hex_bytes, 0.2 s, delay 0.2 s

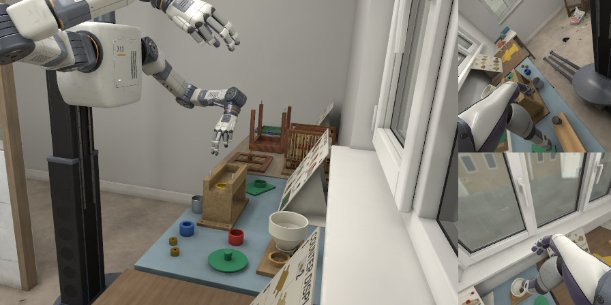R -13 -8 879, 62 70 35, 49 0 -87, 64, tips 15 7 125, 24 86 125, 6 86 126, -10 40 66, -21 39 59. L -16 398 1435, 0 100 0, 37 0 93, 96, tips 15 12 123, 23 -106 124, 6 -106 125, -10 -40 66, -22 -39 60. Base. Camera 585, 1 28 96, 100 -5 0

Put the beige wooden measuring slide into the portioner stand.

80080080080080080055B8008008008008008008008008008008008008008008007FF7FB9D77F47FC80147780179C807805848802800857800800800800800800800800800800
